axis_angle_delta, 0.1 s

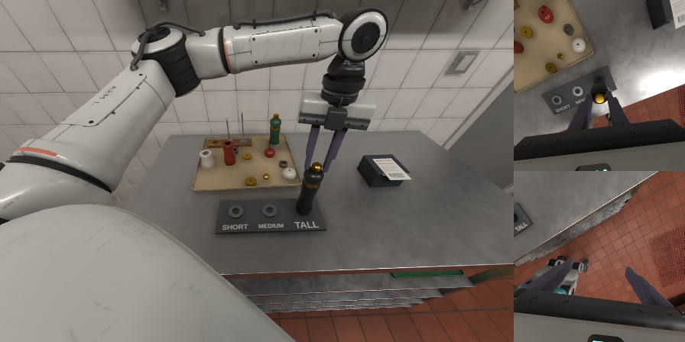R 396 -351 324, 0 0 -100, 0 -100 0, 128. L 494 119 216, 0 0 -100, 38 -92 0, 34. Base. Head 36 43. Camera 137 48 503, 59 43 -68, 59 -81 0

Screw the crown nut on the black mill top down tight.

right position: 0.0 0.0 0.1
left position: -0.1 0.0 0.0; rotation: 0.00 0.00 1.00 26.0
base: 0.0 0.0 0.0
